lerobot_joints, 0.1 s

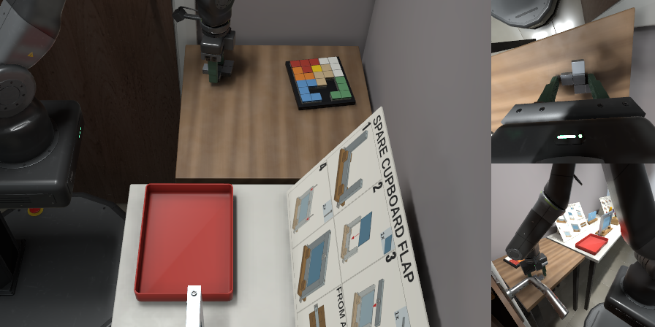R joints -36 46 92 0 42 48, 488 232 22, 0 0 -100, 21 98 0, 58. Torso joints 412. Base. Camera 503 -879 1033, 4 63 -78, 100 -3 2
{"j1.pos": -36.1, "j2.pos": 46.2, "j3.pos": 91.5, "j4.pos": -0.1, "j5.pos": 42.2, "j6.pos": 48.4, "grip.pos": 52, "t1.pos": 411.9, "forward.pos": 0.0, "left.pos": 0.0, "turn_left.pos": 0.0}

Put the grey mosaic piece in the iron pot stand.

{"j1.pos": -36.1, "j2.pos": 46.2, "j3.pos": 91.4, "j4.pos": -0.1, "j5.pos": 42.4, "j6.pos": 48.5, "grip.pos": 16, "t1.pos": 411.9, "forward.pos": 0.0, "left.pos": 0.0, "turn_left.pos": 0.0}
